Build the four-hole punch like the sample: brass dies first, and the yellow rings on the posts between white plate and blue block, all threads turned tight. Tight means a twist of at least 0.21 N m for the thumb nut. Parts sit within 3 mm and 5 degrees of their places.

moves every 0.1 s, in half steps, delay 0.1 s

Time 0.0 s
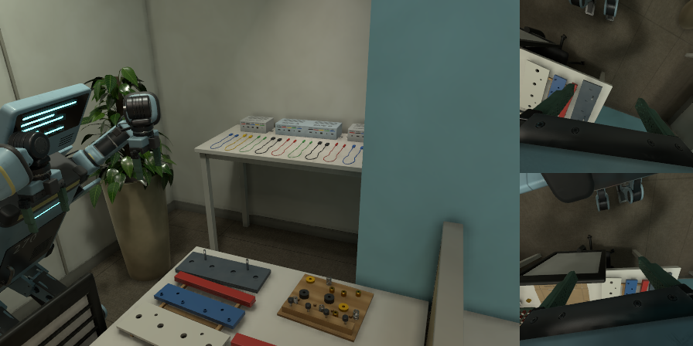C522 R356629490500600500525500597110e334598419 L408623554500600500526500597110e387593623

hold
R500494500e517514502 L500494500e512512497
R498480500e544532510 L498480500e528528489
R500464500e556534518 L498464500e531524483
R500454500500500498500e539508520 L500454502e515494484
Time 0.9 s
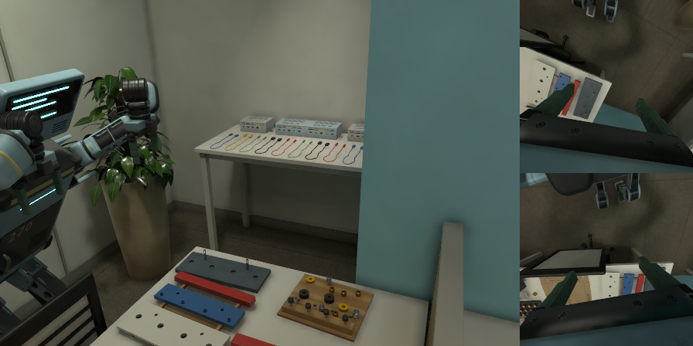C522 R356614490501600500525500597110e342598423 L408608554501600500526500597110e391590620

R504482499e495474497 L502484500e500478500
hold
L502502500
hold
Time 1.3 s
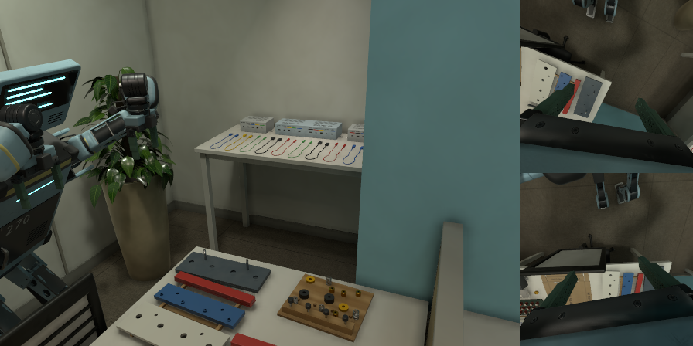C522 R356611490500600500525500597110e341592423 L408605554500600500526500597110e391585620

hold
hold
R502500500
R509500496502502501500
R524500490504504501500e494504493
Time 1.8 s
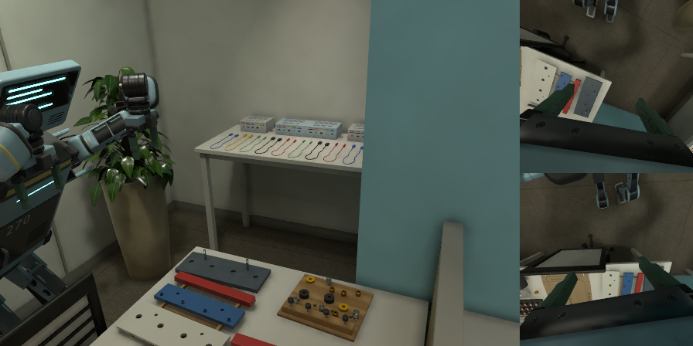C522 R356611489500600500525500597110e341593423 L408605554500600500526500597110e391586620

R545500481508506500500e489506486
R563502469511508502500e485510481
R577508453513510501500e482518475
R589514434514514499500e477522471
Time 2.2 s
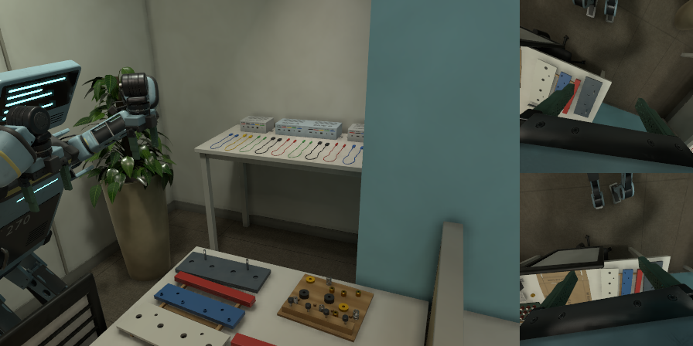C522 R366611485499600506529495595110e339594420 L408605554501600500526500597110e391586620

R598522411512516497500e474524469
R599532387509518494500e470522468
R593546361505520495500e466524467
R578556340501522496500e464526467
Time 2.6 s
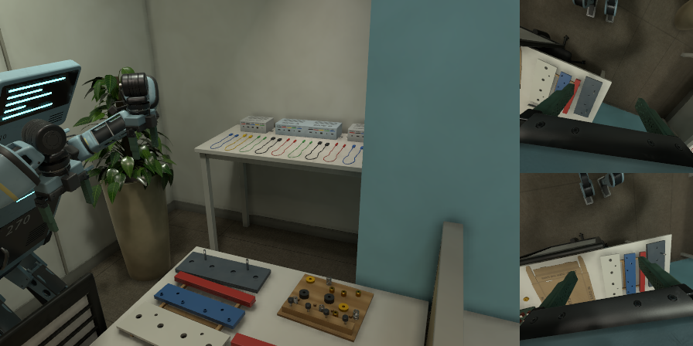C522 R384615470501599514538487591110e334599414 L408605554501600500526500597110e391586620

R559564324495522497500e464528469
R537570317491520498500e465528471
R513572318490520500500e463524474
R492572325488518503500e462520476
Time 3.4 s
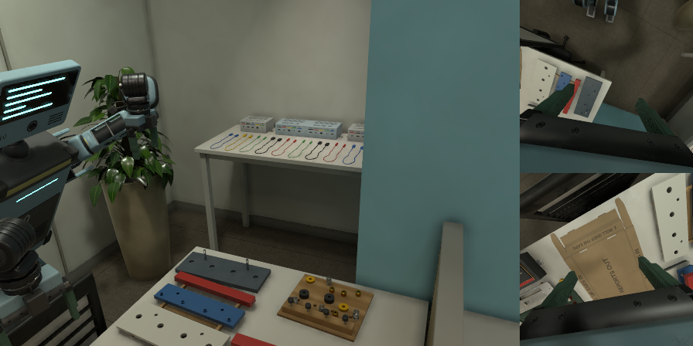C522 R395644395503600504563495577110e319610403 L408605554500600500526500597110e391586620

R482516459495504503500
R492506485
hold
hold
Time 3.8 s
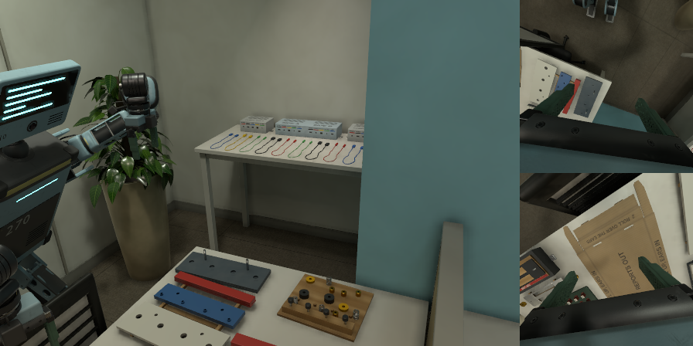C522 R390649384500600501566500575110e317611402 L408605554500600500526500597110e391586620

hold
hold
B501501500
B502503500
B504505499
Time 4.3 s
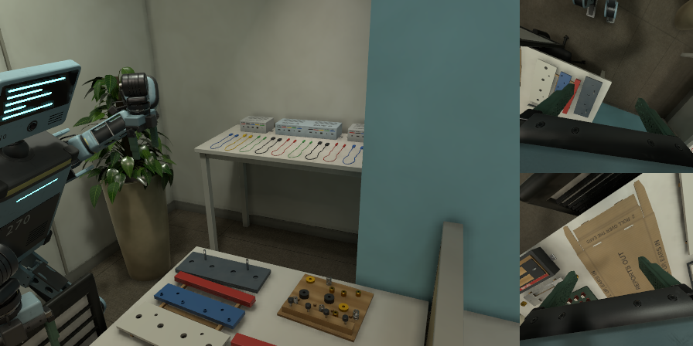C522 R391648384500600500566500575110e317611402 L408605554501600500526500597110e391586620

B506507499
R502500500 B508509499
B510511498
B511513498
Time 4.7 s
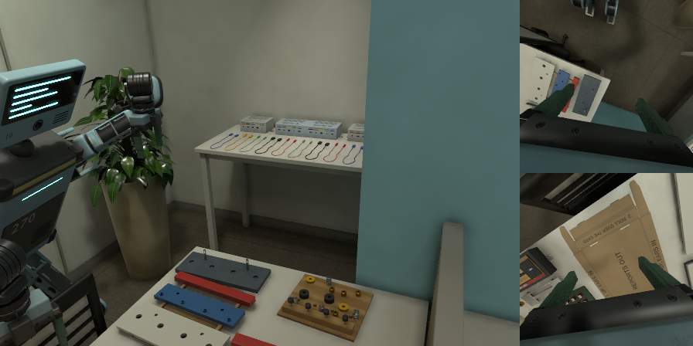C522 R394648386500600500566500575110e320611404 L412605556501600500526500597110e394586622

B513515498
B514517498
B516519497
B517520497
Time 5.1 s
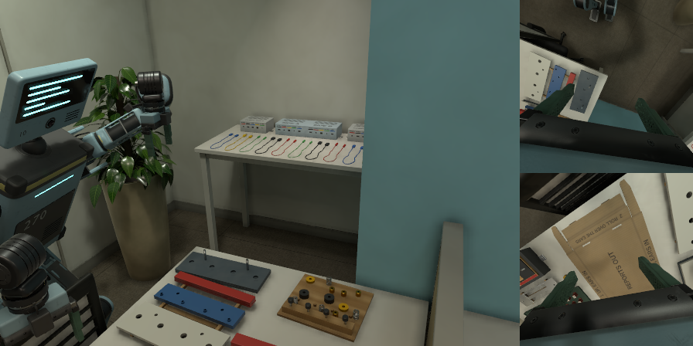C522 R400648391500600500567500575110e326611409 L420605560501600500527500596110e402586626

B519522497
B520524497
B522526497
B523527496
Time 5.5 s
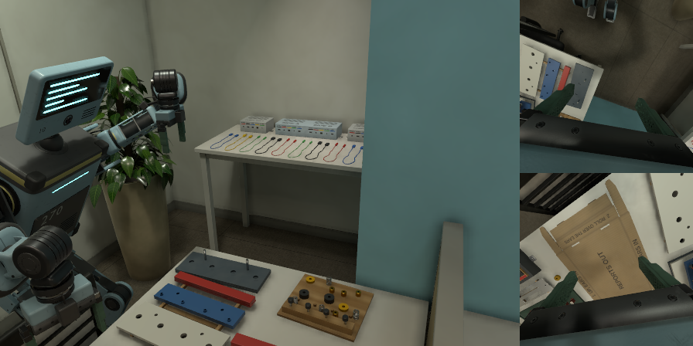C522 R410648397500600500567500574110e335611415 L431605567501600500528500596110e413586632

B524528496
B526530496
B527531496
B528532495
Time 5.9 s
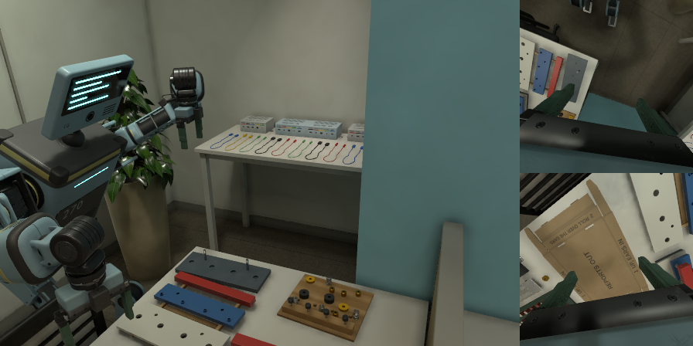C522 R422648405500600500568500573110e347611424 L445605574501600500529500596110e428586640

B528533495
B529535495
B530536495
B532537495
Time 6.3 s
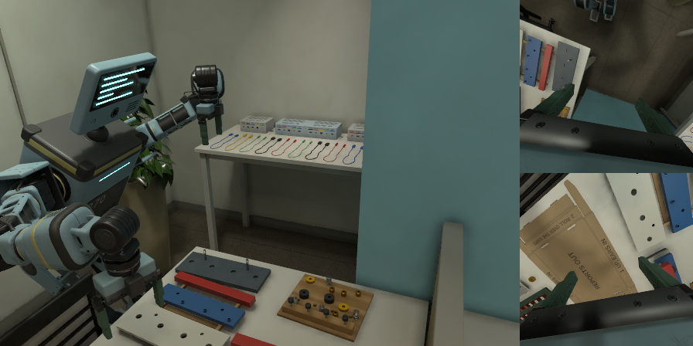C522 R436648414500600500569500572110e362611434 L461605583501600500530500595110e445586649

B532537495
B533538495
B533538495
B533539495
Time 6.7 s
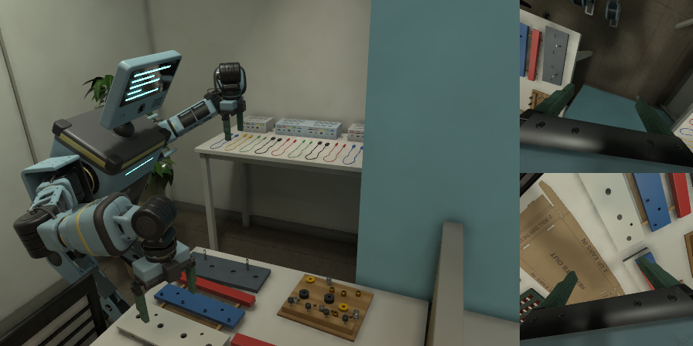C522 R452648424500600500570500571110e378611445 L480605593501600500532500595110e465586659

B533539494
B534539494
B534540495
B534540495
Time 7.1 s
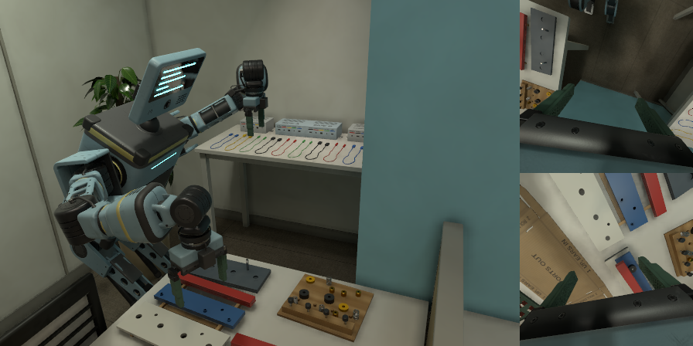C522 R469648434500600500572500570110e395611457 L500605602501600500533500594110e485586668

B534540494
B534540494
B534540495
B534539495
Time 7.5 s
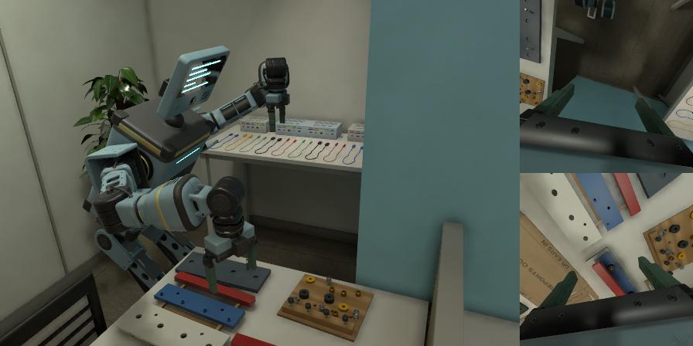C522 R486648445500600500573500569110e412611468 L520605612500600500535500594110e507586678

B533538495
B533538494
B532537495
B531537495
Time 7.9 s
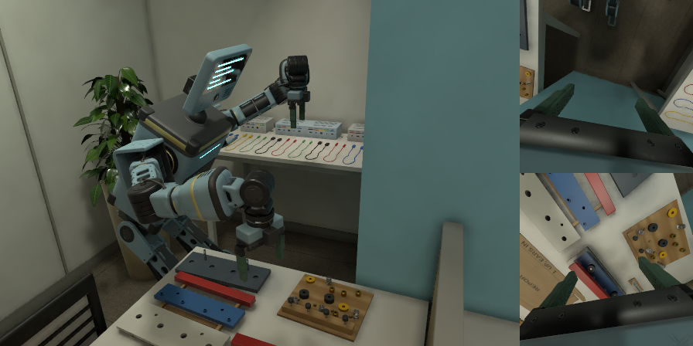C522 R503648454500600500574500567110e430611479 L540605621500600500537500593110e528586687

B531536495
B530535495
B529534495
B528532495
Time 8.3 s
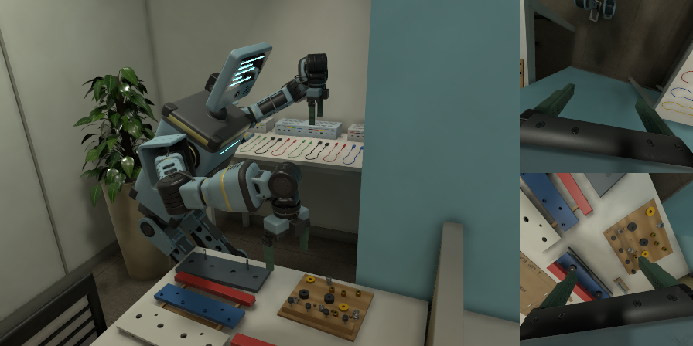C522 R519648462500600500575500566110e446611488 L558605629500600500538500593110e547586695

B527531496
B526530496
B524529496
B523528496
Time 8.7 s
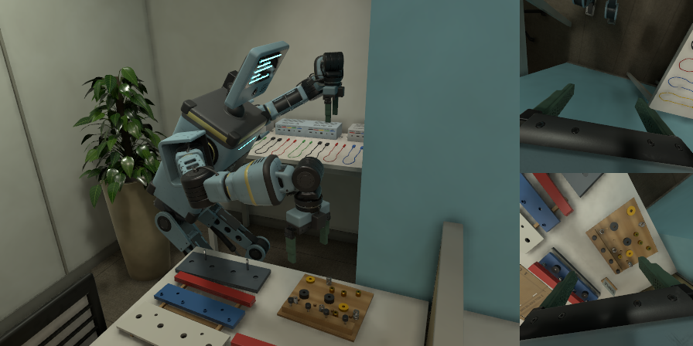C522 R533648469500600500576500565110e461611497 L574605635500600500539500592110e564586702

B522526497
B521524497
B519522497
B518521497
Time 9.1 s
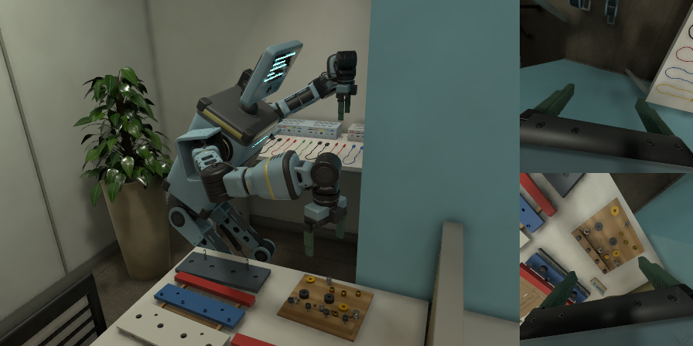C522 R544648475500600500577500564110e473611503 L587605641500600500540500592110e578586708

B516519497
B515517497
B513515498
B511514498
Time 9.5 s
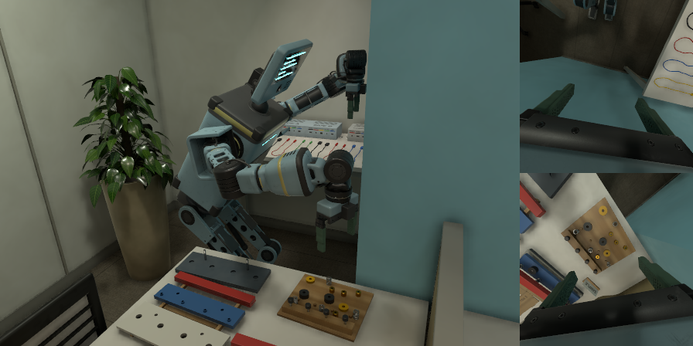C522 R552648479500600500577500564110e482611508 L597605644500600500541500591110e589586712

B510512499
B508509499
B506507499
B505506499
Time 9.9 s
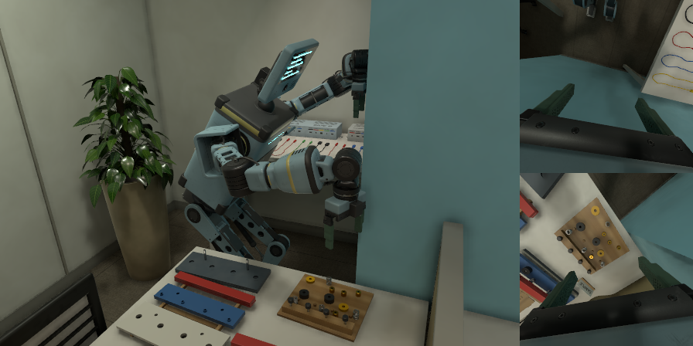C522 R557648482500600500577500563110e487611511 L603605647500600500541500591110e596586714

hold
B501501500
hold
hold
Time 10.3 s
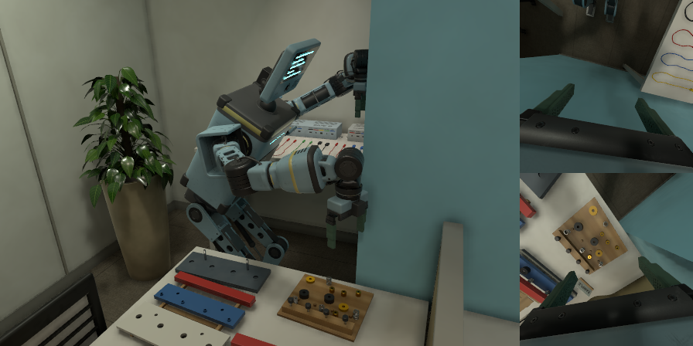C522 R558648482500600500577500563110e489611512 L604605647500600500541500591110e598586715

hold
hold
R502514501500504500460
R502532501500508500460
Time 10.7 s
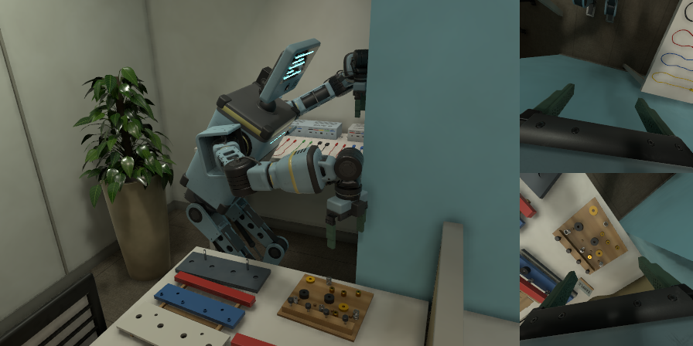C522 R558649482500600500578500563110e489611512 L604605647500600500541500591110e598586715

R505558503500516500460
R507580504500522500460
R507590504500524500460
R507592504500524500463
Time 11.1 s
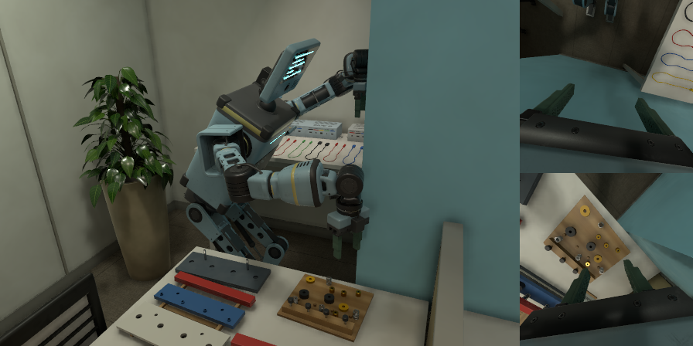C522 R560663483500600500585500552054e488616511 L604605647500600500541500591110e598586715

R507592504500524500500
R508586506500524500500
R507564504500518498500
R504540501500510498500
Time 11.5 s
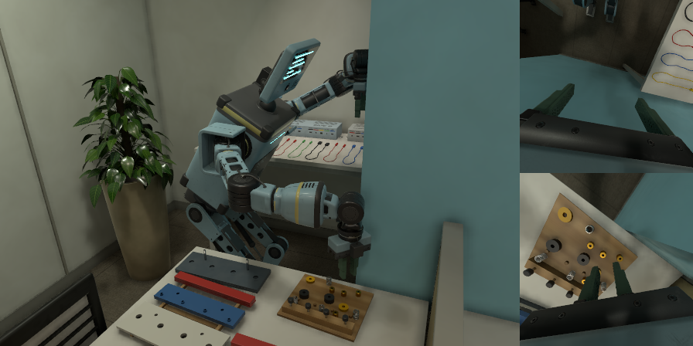C522 R561682484499600500593500536025e489623511 L604605647500600500541500591110e598586715

R502518501500504500500
R500506502500502500500
R500500500
hold
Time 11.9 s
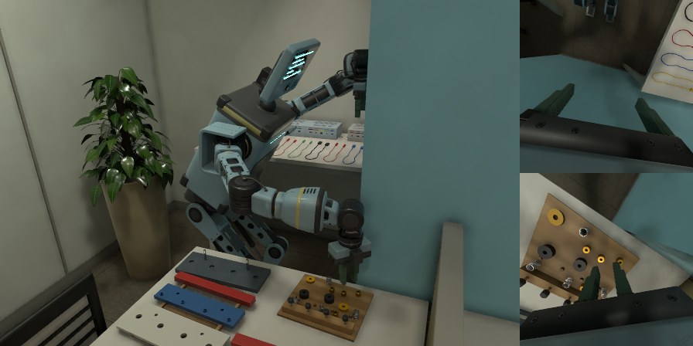C522 R562686485500600500594500533025e489626512 L604605647500600500541500591110e598586715

hold
hold
R490506502
R480514503
R484530502
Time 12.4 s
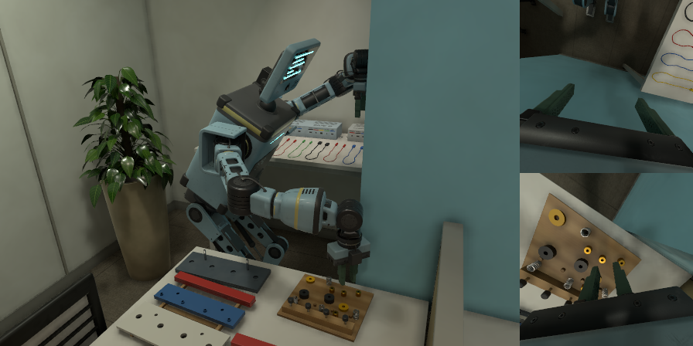C522 R560687485500600500594500533025e488626511 L604605647500600500541500591110e598586715

R494542501
R500542500
R502532500
R500518500
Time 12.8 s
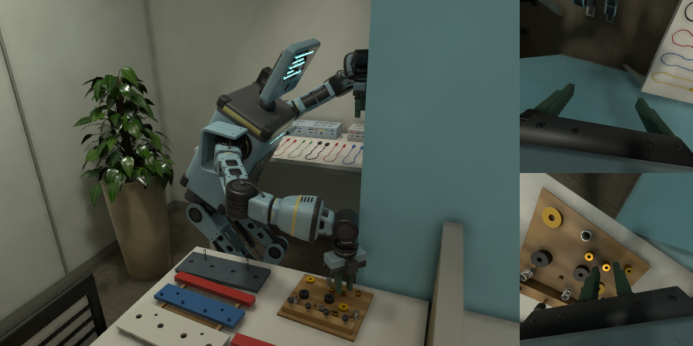C522 R559695485500600500594500533025e486629511 L604605647500600500541500591110e598586715

hold
hold
R500500500500500500482
hold
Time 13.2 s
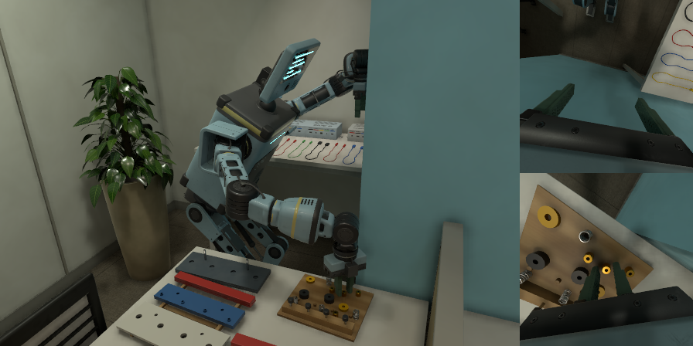C522 R559697485500600500594500533024e487629512 L604605647500600500541500591110e598586715

hold
hold
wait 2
R500476500
R496456501e491476496
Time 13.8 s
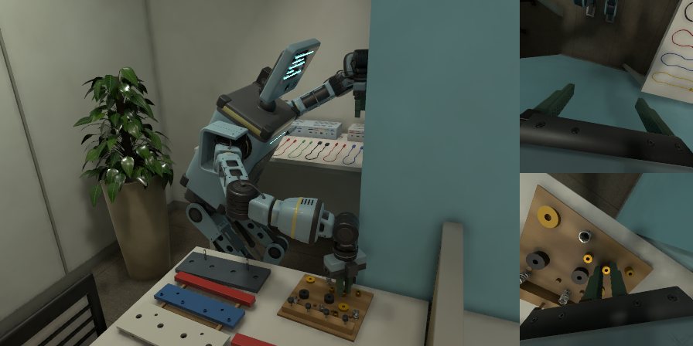C522 R559696485500600500594500533015e487629512 L604605647500600500541500591110e598586715

R470456511
R441470522
R419484529
R407496534
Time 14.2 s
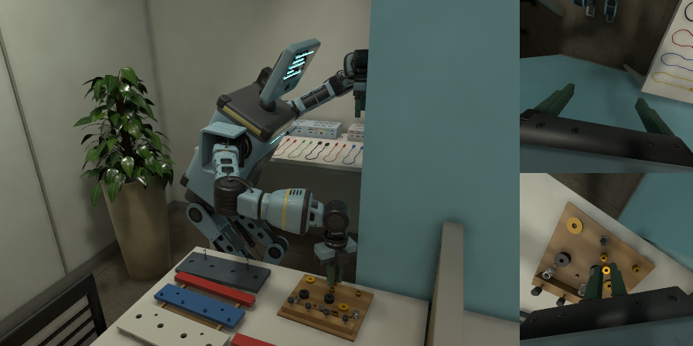C522 R550688488500600500594500533015e478625510 L604605647500600500541500591110e598586715

R403504535
R403506535
R403508535
R403508535
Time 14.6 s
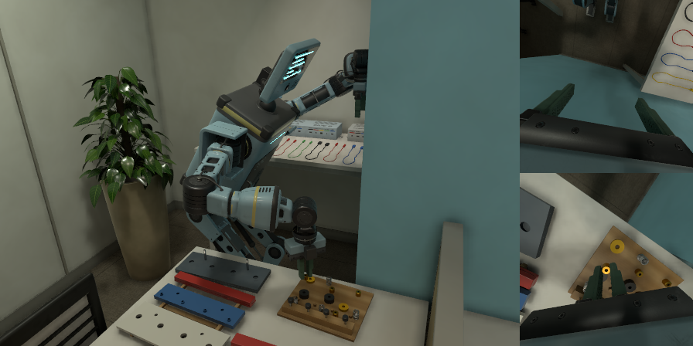C522 R529688496501600500594500533015e456623511 L604605647500600500541500591110e598586715

R403508535
R403508535
R405508534e413482539
R411506533e418486544
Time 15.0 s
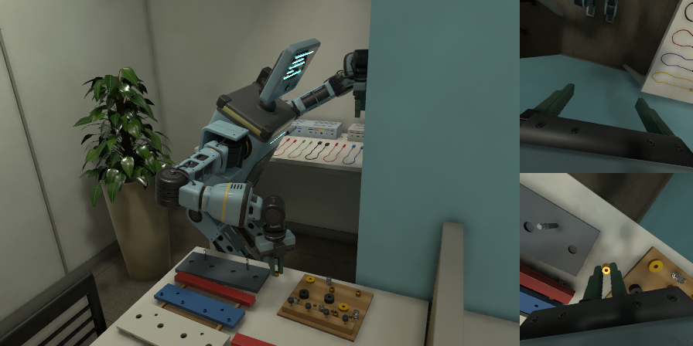C522 R508690504500600500594500533015e435619517 L604605647500600500541500591110e598586715

R432506526e439490537
R455504517
R479502507
hold
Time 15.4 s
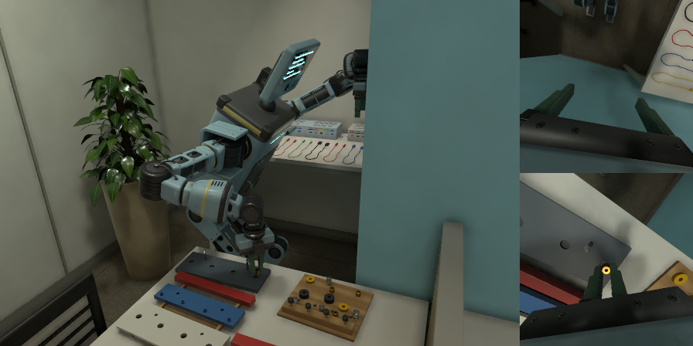C522 R494691509500600500594500533015e421617525 L604605647500600500541500591110e598586715

hold
hold
R500502498
R497506497
R497510497
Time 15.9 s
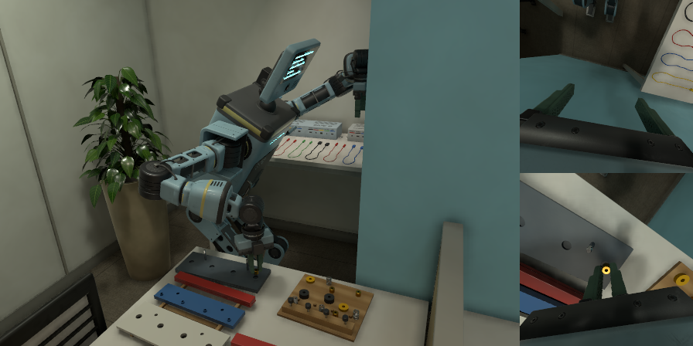C522 R494692508500600500594500533015e421617525 L604605647500600500541500591110e598586715

R497510497
R499510496
R500510498
R500510498
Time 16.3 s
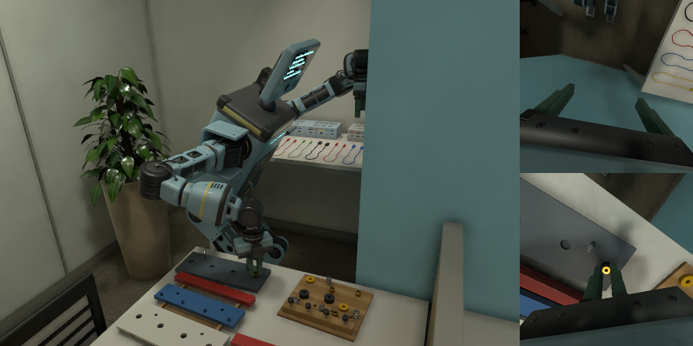C522 R494694508500600500594500533015e421617525 L604605647500600500541500591110e598586715

R498510500
R498510500
R500510500
hold
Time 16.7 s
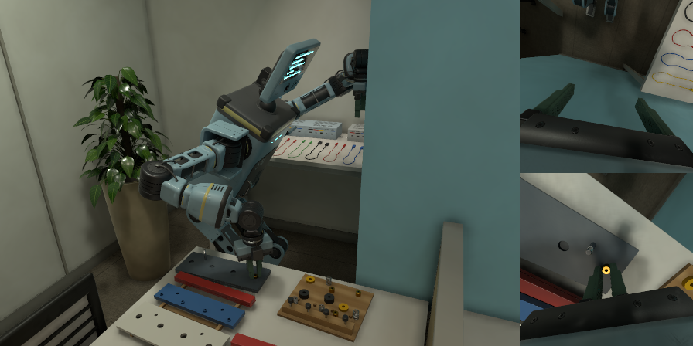C522 R493696508500600500594500533015e422617525 L604605647500600500541500591110e598586715

R500500500
hold
hold
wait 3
R500500500500500500510
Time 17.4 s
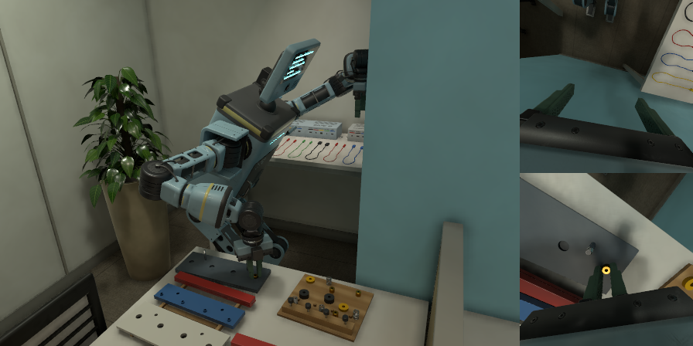C522 R493696508500600500594500533015e422617525 L604605647500600500541500591110e598586715

hold
hold
hold
R500492498
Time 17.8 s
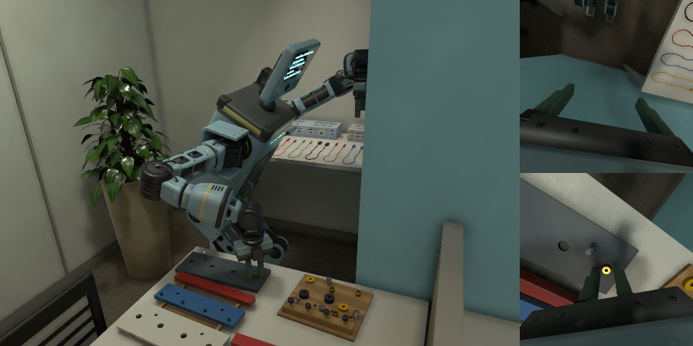C522 R493696508500600500594500533025e422617525 L604605647500600500541500591110e598586715

R500474500
R516468496
R548480485
R577492476
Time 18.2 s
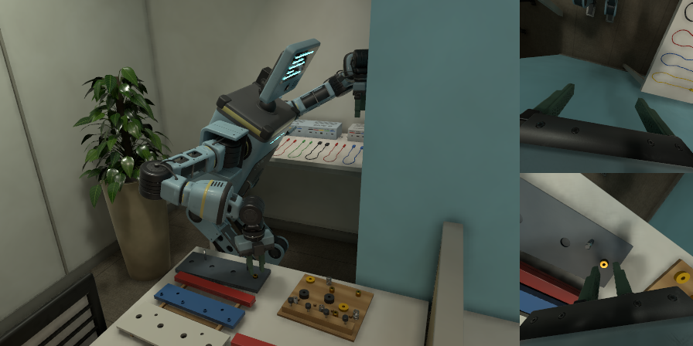C522 R496691507500600500594500533025e422616525 L604605647501600500541500591110e598586715

R594498470
R599498469
R601496468
R601496468
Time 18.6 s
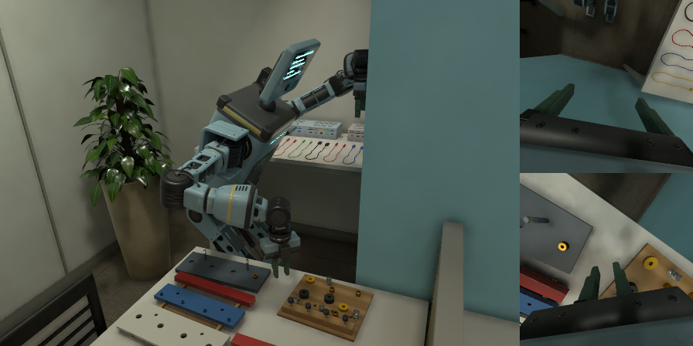C522 R517690500500600501594500533025e439621515 L604605647501600500541500591110e598586715

R601496468498500500500
R601496468e603512484
R599496469e603506490
R586500474
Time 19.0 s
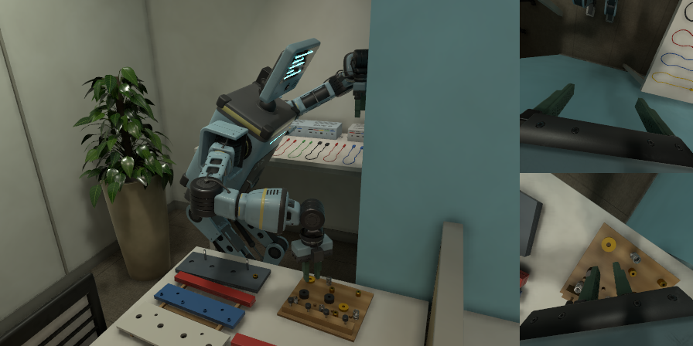C522 R539689493499600500594500533025e461625510 L604605647501600500541500591110e598585715

R561506480
R536506487
R513506495
hold
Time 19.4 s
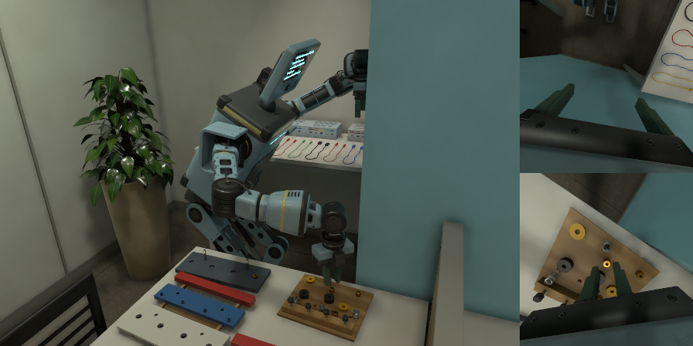C522 R551690489499600500594500533025e476626510 L604605647500600500541500591110e598586715

hold
hold
R500512500
R500524500
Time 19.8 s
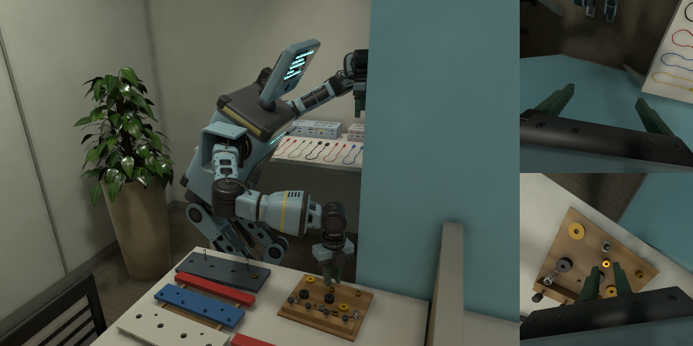C522 R551691489500600500594500533025e477627510 L604605647500600500541500591110e598586715

R500530500
R498526500
R500516500
hold
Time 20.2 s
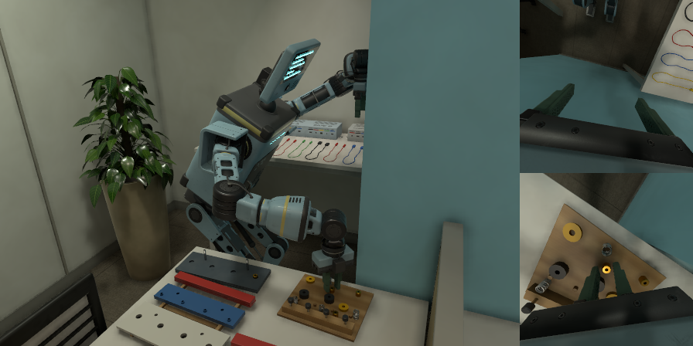C522 R551697489500600500594500533025e477628510 L604605647500600500541500591110e598586715

R500500500
R500500500500500500482
hold
R500500500
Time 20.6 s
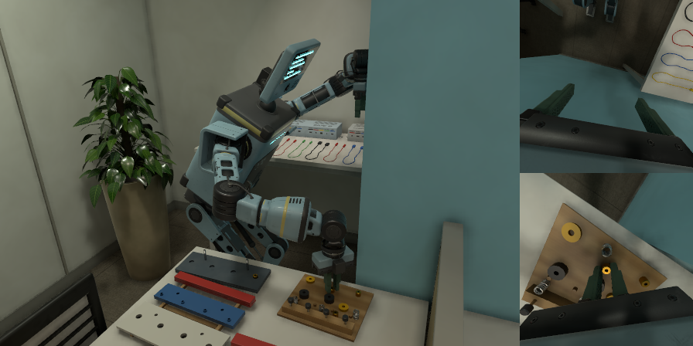C522 R551697489500600500594500533015e477629510 L604605647500600500541500591110e598586715

hold
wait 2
R500476500
R494454501
R472454511
